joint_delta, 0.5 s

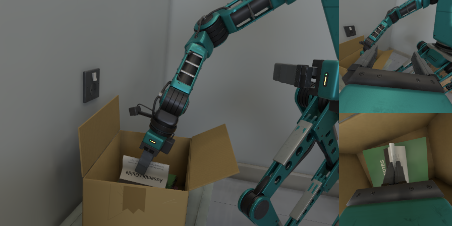R joints 48 33 -89 63 41 -55 -82, 493 -297 436, 24 -25 -94, -72 -70 0, 6. L joints 29 29 -32 83 124 -90 97, 391 65 756, -39 -92 -7, -92 39 2, 94. Torso joints 19. Camera 857 366 811, -53 -80 -27, -85 53 9

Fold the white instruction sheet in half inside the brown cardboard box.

R488551536579457585561495
